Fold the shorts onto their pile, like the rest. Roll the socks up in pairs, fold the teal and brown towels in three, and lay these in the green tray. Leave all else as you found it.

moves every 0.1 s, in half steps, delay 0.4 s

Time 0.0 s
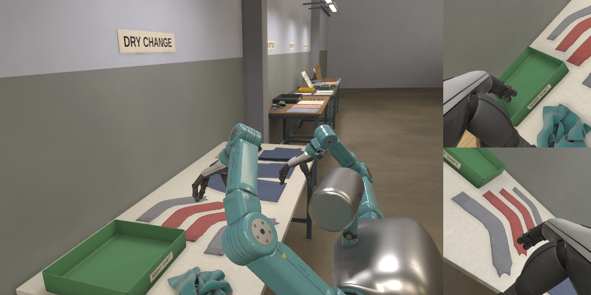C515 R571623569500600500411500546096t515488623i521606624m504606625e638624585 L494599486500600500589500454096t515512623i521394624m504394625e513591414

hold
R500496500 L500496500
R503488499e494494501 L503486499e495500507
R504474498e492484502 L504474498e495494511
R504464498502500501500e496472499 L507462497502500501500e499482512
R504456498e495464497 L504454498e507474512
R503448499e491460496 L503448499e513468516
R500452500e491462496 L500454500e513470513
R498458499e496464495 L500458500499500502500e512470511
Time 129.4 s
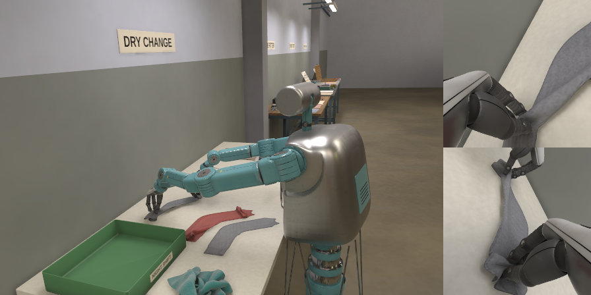C515 R461673670498599510402501480000t516538625i523551626m505549626e556614674 L414672627491599489576500435000t515464626i522448626m502450626e484615562

hold
hold
R500500500 L502500501500498500500
hold
hold
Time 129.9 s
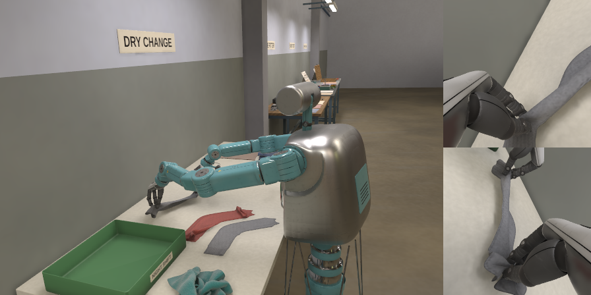C515 R462665668499599510402501480000t516538625i522551626m505549626e557610677 L416665626491599489576500435000t515464626i521448626m502450626e482612557

hold
hold
hold
hold
hold
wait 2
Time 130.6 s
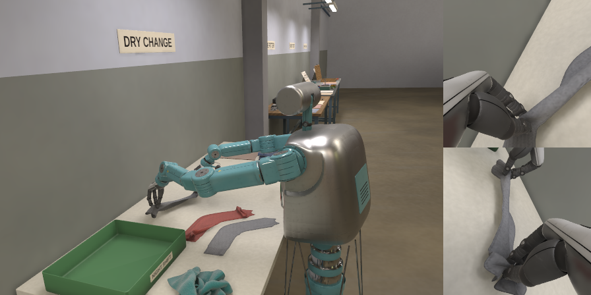C515 R462665668499599510402501480000t516538625i522551626m505549626e557610677 L416665626491599489576500435000t515464626i521448626m502450626e482612557

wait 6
R507486497 L507486497
R513470495 L513472495
R522460493502500501500 L520460492
R526460491 L526458491
R530460489 L528458490
R532458488 L532460488
R536460486 L536462486
R539464486 L540464484e493484464
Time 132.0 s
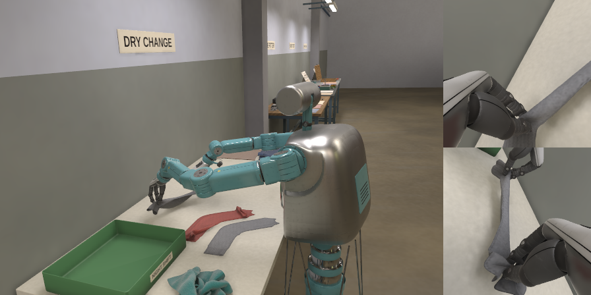C515 R465659667498599511402500480000t516538625i522551626m505549626e559608682 L420659625491599489576500435000t515464626i521448626m502450626e481611553

R543468483498500499500e526482533 L544466482502502497500
R548472482494500498500e529484532 L547470481505502493500
R553472483492500497500 L552472480508500491500
R557476484491500496500 L556476478508500491500
R558480482489500498500 L560482476508500491500
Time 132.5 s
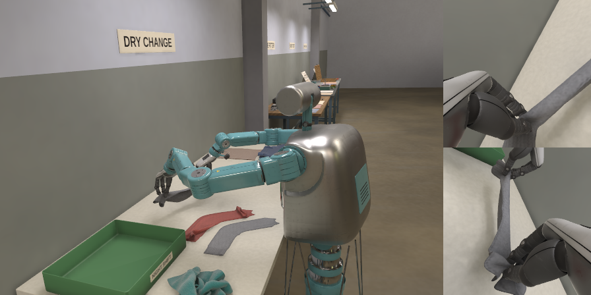C515 R475649664498599511402500481000t516538625i522551626m505549626e566604690 L429648621491599490576500435000t515464626i521448626m502450626e479608544

R560486483489500498500 L557486476508500491500
R558492482 L557492476506500492500
R557496481497498498500 L556496478505500493500
R554500481 L554500479
R550502483498500499500e526494518 L551500479
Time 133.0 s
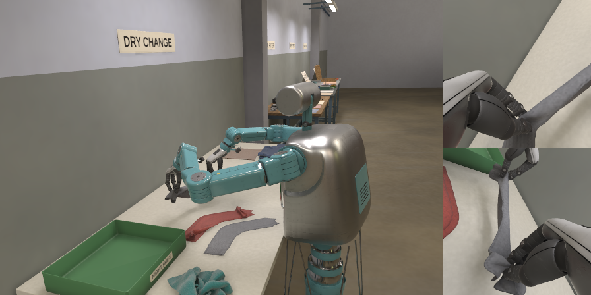C515 R489642658499600503402499481000t516538625i522551626m505549626e574602699 L444642615497600497576501435000t515464626i521448626m502450626e479607532

R547502484e523494513 L547500481e504494476
R543500483 L541500482
R540498484 L537498484
R532500488 L532502485
R519500494 L520502492
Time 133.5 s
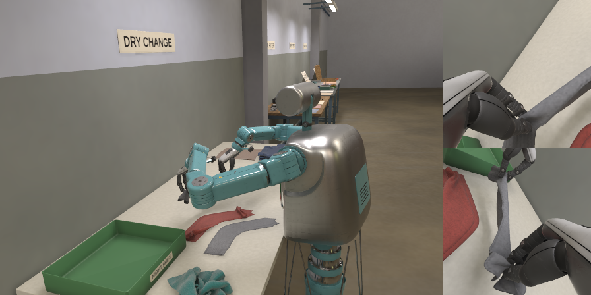C515 R504642654499600501402499480000t516538625i522551626m505549626e583602705 L458641610500600500576500435000t515464626i521448626m502450626e481608522

L507500497
hold
hold
L500500500
hold
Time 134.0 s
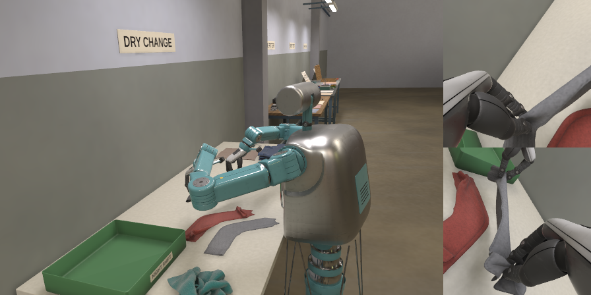C515 R512642650499600501402500480000t516538625i522551626m505549626e587602707 L466641606500600500576500435000t515464626i521448626m502450626e482607518

hold
B497502500
B489509500
B477518500
R502498494 B466526500
B458532500
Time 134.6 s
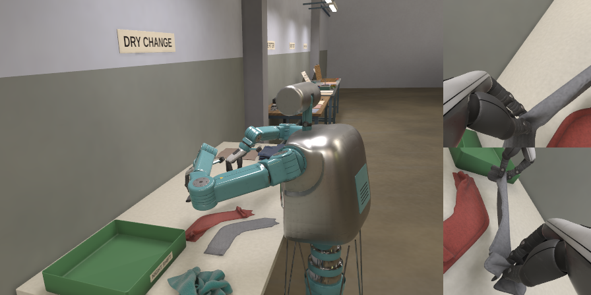C515 R512642651500600501402500480000t516538625i522551626m505549626e587602707 L466641606500600500576500435000t515464626i521448626m502450626e482607518

B455535500
B456535500
B460531500
B467525500
B477518500
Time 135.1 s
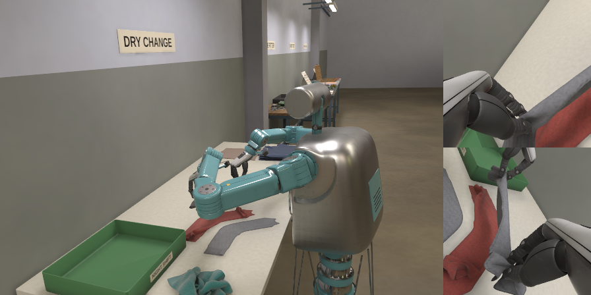C515 R519642631500600500402500480000t516538625i522551626m505549626e593602691 L473641587500600500576500435000t515464626i521448626m502450626e488607502

B489509500
hold
hold
hold
hold
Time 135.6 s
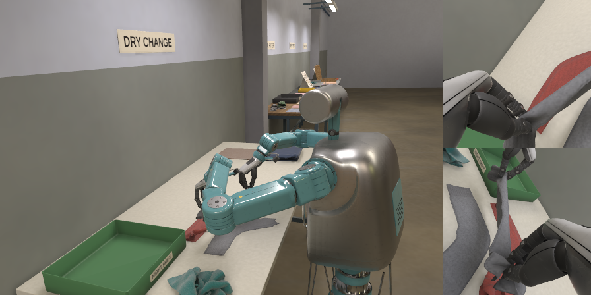C515 R526641610500600501402500480000t516538625i522551626m505549626e601602666 L480641565500600500576500435000t515464626i521448626m502450626e496607477

hold
hold
hold
hold
hold
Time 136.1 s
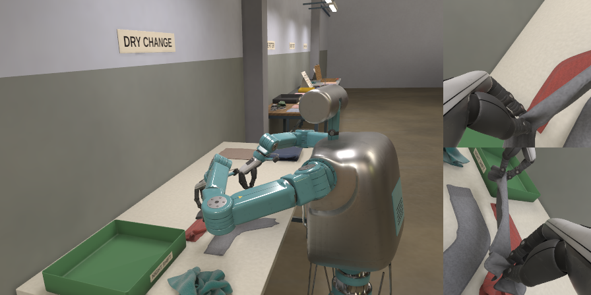C515 R526642609500600501402500480000t516538625i522551626m505549626e601602666 L480641565500600500576500435000t515464626i521448626m502450626e496607477

hold
hold
hold
R494508508 L493510507
R488518514 L485518511
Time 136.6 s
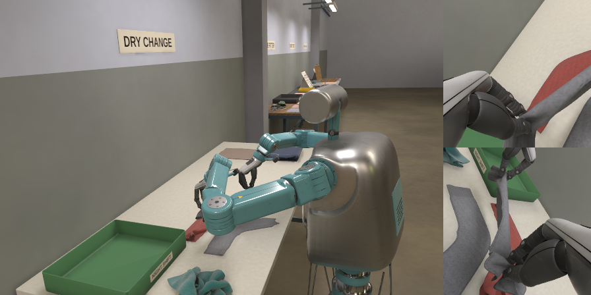C515 R526642609500600501402500480000t516538625i522551626m505549626e601602666 L480641565500600500576500435000t515464626i521448626m502450626e496607477

R486526517 L483526515
R489526516 L485526511
R493526514 L489526509
R496528509 L491528506
R498528503 L495528504
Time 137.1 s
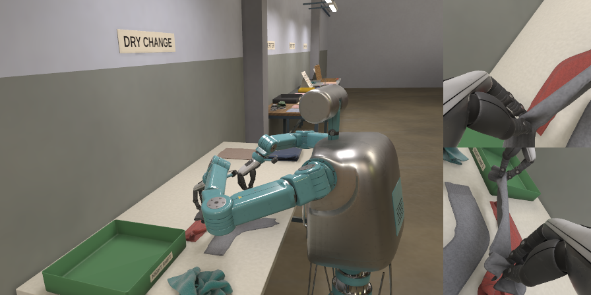C515 R524644611500600500402500480000t516538625i522551626m505549626e601603666 L478644567500600500576500435000t515464626i521448626m502450626e496608478

R501526498498500499500 L500526500
R511524488 L510524490
R521522480 L519524479
R524522475 L524524475
R524524475 L525524474
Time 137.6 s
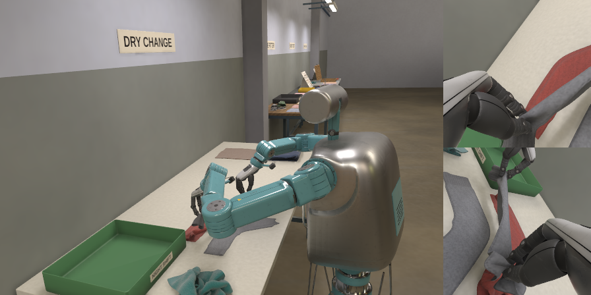C515 R522651614500600500402500480000t516538625i522551626m505549626e602607666 L475651569500600500576500435000t515464626i521448626m502450626e496611480

R523526477 L523526474
R523528477 L520528478
R519528479 L519528479
R518528481 L520528482
R517528482 L518530481
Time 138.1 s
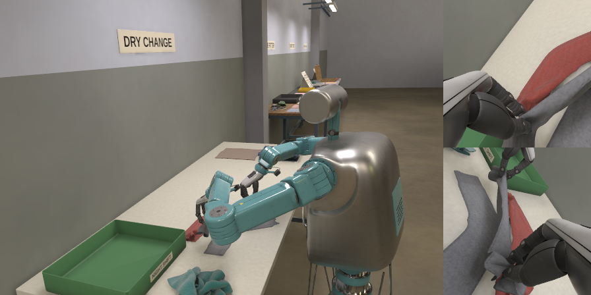C515 R528658608500600500402500480000t516538625i522551626m505549626e603611665 L481657563500600500576500435000t515464626i521448626m502450626e498614474

R517530482e502514497 L517530482
R515528486 L515528486
R513528487 L512528486
R511526488 L511526488
R510524490 L511524488
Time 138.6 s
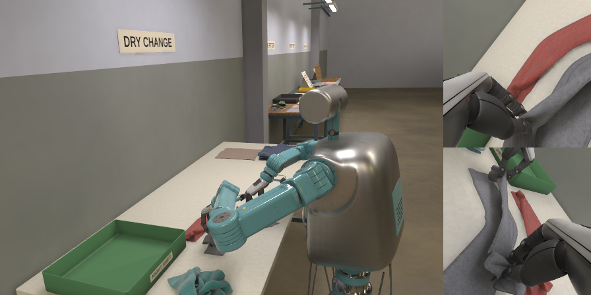C515 R533665603500600500402500480000t516538625i522551626m505549626e604617664 L486665558500600500576500435000t515464626i521448626m502450626e501616468

R508522491 L510522490
R507518493 L507520493
R505512496 L505512496
L501504498
R500500500
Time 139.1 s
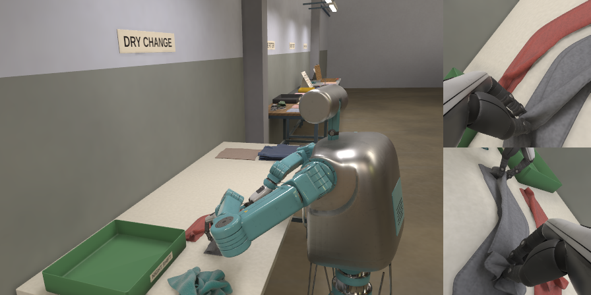C515 R536672600500600500402500480000t516538625i522551626m505549626e605621663 L489672554500600500576500435000t515464626i521448626m502450626e503618465

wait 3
R499500502
hold
R499500502
hold
hold
R500506500 L500508500e497496501
R500512500502500501500 L500514500
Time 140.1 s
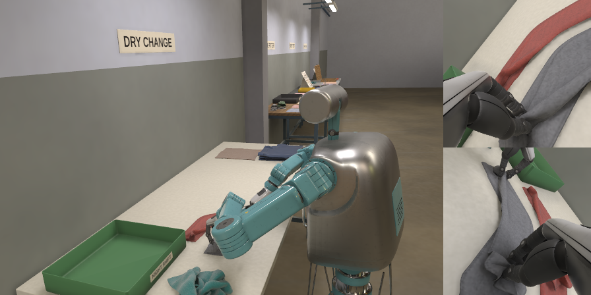C515 R537674599500600500402500480000t516538625i522551626m505549626e605623662 L490674554500600500576500435000t515464626i521448626m502450626e504619464

R500510500
hold
hold
hold
hold
R500502500
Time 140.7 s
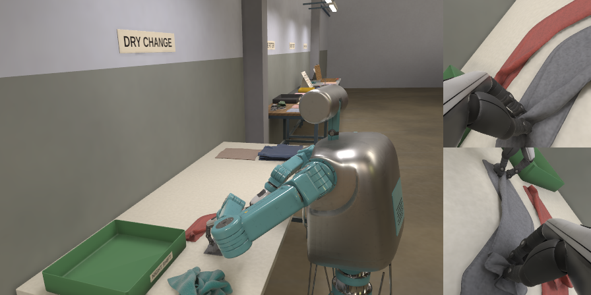C515 R537676599500600500402500480000t516538625i522551626m505549626e605624662 L490675554500600500576500435000t515464626i521448626m502451625e504618465

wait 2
R503504499498500499500t502529488i497485493m499492495 L498506499t503469487i498519492m503507496
R506504499t501509495i499504500m499507499 Lt501490495i500501498m502494499
R506504502t500486499i500521501m499520500 L501506498t500513499i500480501m500476502
R508502503t500478500i500526500m501526500 Lt500522499i500475500m501476501
R506502502t499473500i498524499m501522499 Lt499526499i499476499m501480500
R506502502t499485500i497518497m501519498 L498506499500498500500t499514499i499480497m502480498
Ri497512497m501513498 Li500485497m501484499
R506500502t500499500m500509499 Lm501487499
R506500502i500500501 L500502500m501493500
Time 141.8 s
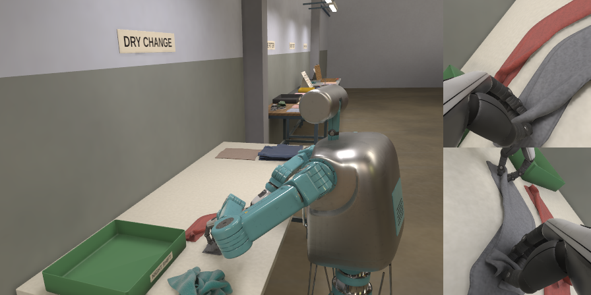C515 R538676599500600500402500480012t516534624i522562626m504561626e607624662 L490676554500600500576500435013t516467624i521440626m503439625e504618464

R506500502t500504500i501497502m499504501 Lt500499501i500505502m500497501
R506500502t501511499i501492501m500498501 Li500508502m500500501
R506500502t501519497i501487500m500493501 Lm499502502
R506500502t502526493i500483498m500489499 Li500506501m499503502
R504500501t501518495m500491499 Lm499504502
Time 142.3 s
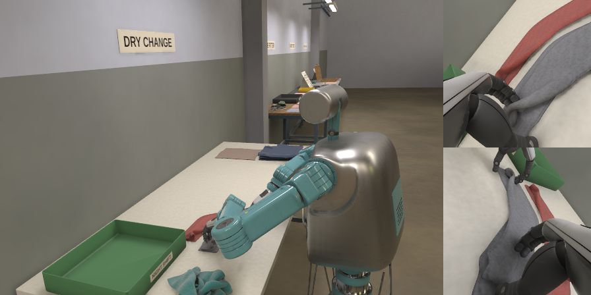C515 R540676600500600500402500480056t515514624i520586623m505586623e608624663 L489676553500600500576500435059t515487624i521412623m505413623e504619464

R504500501t500506499i500494499m500494500 Li501504500m499504501
R506500502t499496503i500500501 Lm500504501
R506502502t499493504 Lm500503500
R506502502i500502501 Lm500503500
Rt500496502m500499501
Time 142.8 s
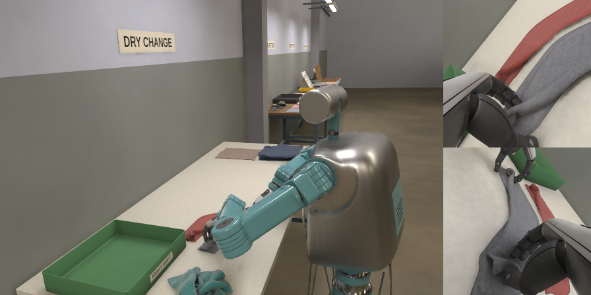C515 R541676600500600500402500480018t517540619i521568623m504577624e609624664 L489676554499600500576501435052t515486625i521420626m504416625e504619464

Rt500497501 Li499500500
R500500500t500497501i500501501 Li499499500
hold
Li500498500m500501500
Rm500499500
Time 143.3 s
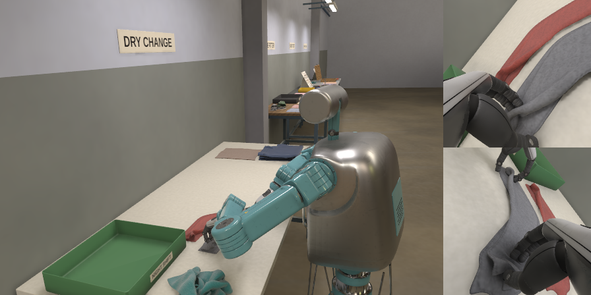C515 R542676600500600500402500480022t515534623i521568624m504575624e611624664 L489676554499600500576501435049t515486625i522423625m504420625e504619464

R500498500t500499500 L501500498
R500486500 L502480497
R500470500t500499500 L503458495
R500458500e490472508 L505440493500502500500
R500454500t500490500i500504500 L505434489m500499500
R498452499t500484500i500509500m500505500 L505430486
R500452500 L504432483499500497500
R501452503t500492500 L504432476499502497500
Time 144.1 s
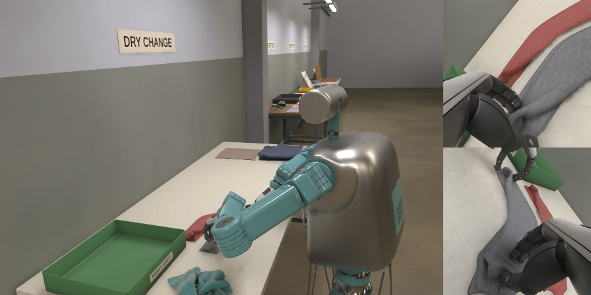C515 R543674600500600500402500480026t515531624i521569625m504574625e610622665 L490673553500600500576500435049t515485625i521421625m504421625e504617464

R501454506500498500500 L503432471
R502454511 L502434462500504500500
R504456519 L499434456
R504456529500498500500 L496434446500504500500
R506458538 L494436438
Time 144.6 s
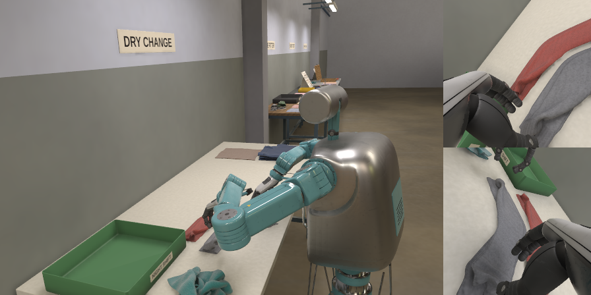C515 R543660600500600500402500480047t515516624i521578625m504578625e608615666 L491654549501600500575500434050t515485625i521421625m504421625e504608459

R508460544 L493440429498504499500
R509462550e545464516 L489442424
R510464556500498500500 L488446419500502500500
R510468560 L486452415500502500500
R510472563 L485458412500504500500e581476456
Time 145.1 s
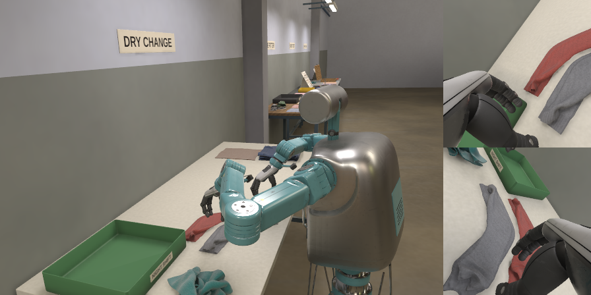C515 R544649607500600500402500479049t515515624i521578625m504579625e613607670 L491636536500600500573500432050t515485625i521421625m504421625e513597446

R510476563 L482464413
R510480560501498498500 L484470414500502500500
R508484559 L486476418498502499500
R509486554 L486480425498502499500
R509490547 L486484435498502499500
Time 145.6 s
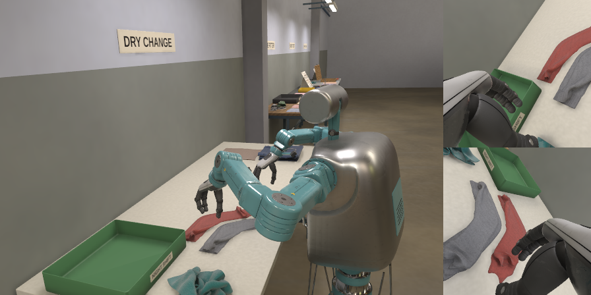C515 R546640622500600500403500478049t515515624i521578625m504579625e626600673 L487622514500600500571500430050t515485625i521421625m504421625e533587431

R505496528 L492492458
R502500511
R499500502 L498500499
hold
hold
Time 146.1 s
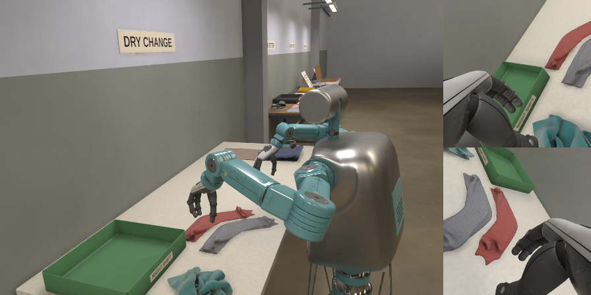C515 R549635636500600500403500477049t515515624i521578625m504579625e637598674 L484616493501600500570500428050t515485625i521421625m504421625e548585426

hold
hold
L499500502
hold
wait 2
B500503500
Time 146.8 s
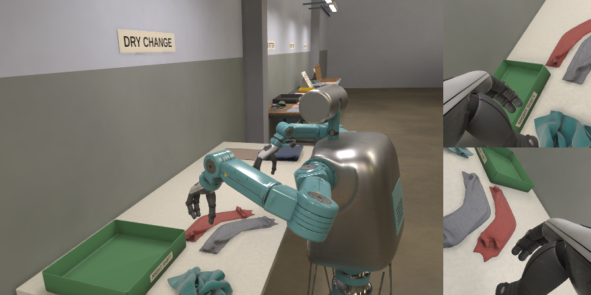C515 R549635638500600500403500477049t515515624i521578625m504579625e637598674 L483615491501600500570499428050t515485625i521421625m504421625e549585426

B499511501
B498524503
B497537505
B496547506
B494555507
B494560507
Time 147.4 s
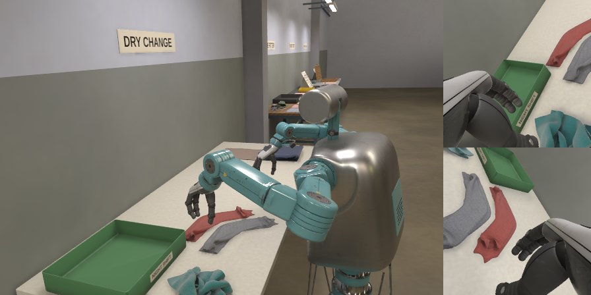C515 R548635636500600500403500477049t515515624i521578625m504579625e636598672 L482615490501600499570499428050t515485625i521421625m504421625e548585424

B494563508
B494562508
B494559507
B495553506
B495546506
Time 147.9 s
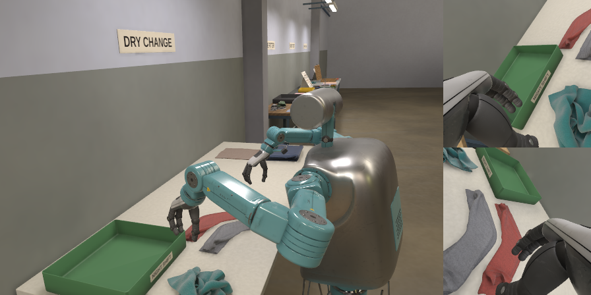C515 R535635615500600500403500475049t515515624i521578625m504579625e621598649 L472615467501600500571499430050t515485625i521421625m504421625e538585399

L501500503 B496536505
B498524503
B499511501
hold
hold
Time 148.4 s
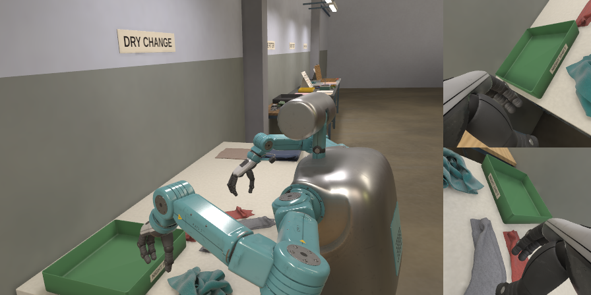C515 R517635581500600500404501472049t515515624i521578625m504579625e603598622 L458615432501600500573499432050t515485625i521421625m504421625e527585370

hold
hold
hold
hold
R530502520499502502500i500501500m500501500
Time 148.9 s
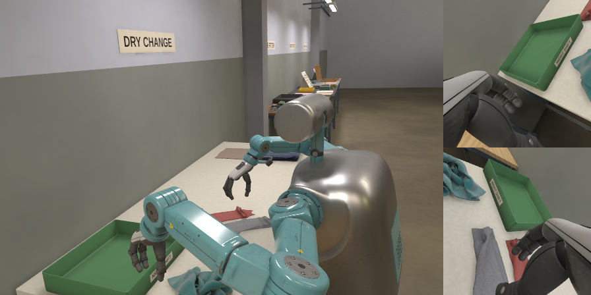C515 R514635575500600500404500471049t515515624i521578625m504579625e600598616 L456615426501600500574499432050t515485625i521421625m504421625e525585363

R561504542t500494500i500507500m500506500
R580508557499504504500m500507500
R583516559499504504500
R584524558499504504500
R581532555498504506500
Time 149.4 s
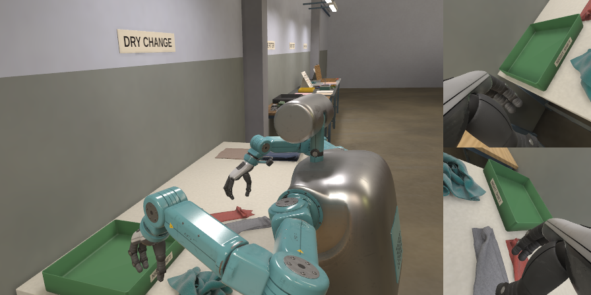C515 R516635576500600500404500472049t515515624i521578625m504579625e603598616 L456616426501600500574499432050t515485625i521421625m504421625e525585363

R573540550498504506500t500499500
R561546542498504503500
R547548530498504503500
R532554520499504504500
R522564510499504504500
